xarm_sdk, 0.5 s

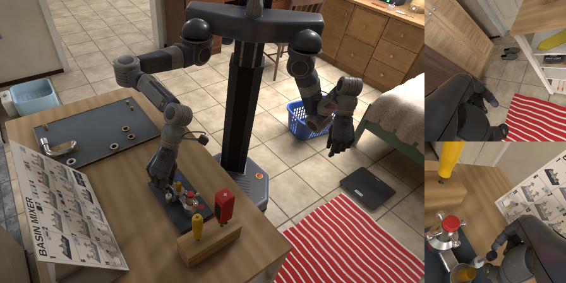R 613 -199 948, 3 1 -100, 96 -28 2, 12, tips 15 28 124, 15 66 125, 7 43 73, -10 40 63, -21 39 58. L 346 350 956, 0 0 -100, -100 0 0, 18, tips 15 -24 125, 15 -69 125, 6 -44 74, -10 -40 66, -22 -39 59. Base. Camera 1145 0 1693, -71 -8 -70, -16 99 4
right.set_servo_cartesian([613.1, -199.3, 947.6, 178.8, -1.0, 73.6])
right.set_gripper_position(104)
right.move_thumb(15.0, 27.8, 124.5)
right.move_index(15.2, 65.9, 125.5)
right.move_middle(6.7, 43.2, 72.9)
right.move_ring(-9.9, 40.5, 62.9)
right.move_little(-21.3, 38.8, 58.5)
left.set_servo_cartesian([345.7, 349.9, 956.0, -179.8, 0.0, -89.9])
left.set_gripper_position(155)
left.move_thumb(15.2, -23.9, 124.6)
left.move_index(15.3, -69.3, 125.4)
left.move_middle(6.2, -43.7, 74.3)
left.move_ring(-10.0, -40.0, 66.0)
left.move_little(-21.6, -38.9, 59.5)
base.move(0.0, 0.0, 0.0)

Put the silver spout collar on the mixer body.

right.set_servo_cartesian([607.9, -205.3, 969.4, 178.8, -0.9, 72.5])
right.set_gripper_position(106)
right.move_thumb(15.6, 27.6, 124.5)
right.move_index(15.3, 66.4, 125.4)
right.move_middle(6.6, 43.4, 73.5)
right.move_ring(-9.9, 40.5, 66.0)
right.move_little(-21.3, 38.8, 59.5)
left.set_servo_cartesian([345.8, 350.0, 955.9, -179.8, 0.0, -90.0])
left.move_thumb(15.1, -24.0, 124.7)
left.move_index(15.2, -68.5, 125.0)
left.move_middle(6.1, -43.0, 73.9)
left.move_ring(-10.0, -40.0, 65.9)
left.move_little(-21.4, -38.8, 59.5)
base.move(0.1, 0.2, 0.0)
